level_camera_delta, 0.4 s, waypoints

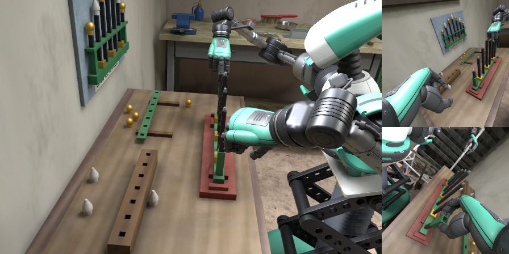R 131 410 1117, 1 100 -1, -7 -1 -100, 16, tips 15 31 124, 24 61 125, 7 61 125, -10 43 56, -22 41 51. L 120 337 540, 1 91 42, 80 25 -54, 13, tips 15 -27 124, 15 -67 126, 6 -44 74, -10 -40 66, -21 -39 60. Base. Camera 615, 2 48 88, 100 -5 0

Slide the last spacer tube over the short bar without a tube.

R500555500500500500485t501511497i499494498m499495497r500499500l500500500 L500500500500500500499t500499500i500500499m500500500r500500500l501500500 B500500500
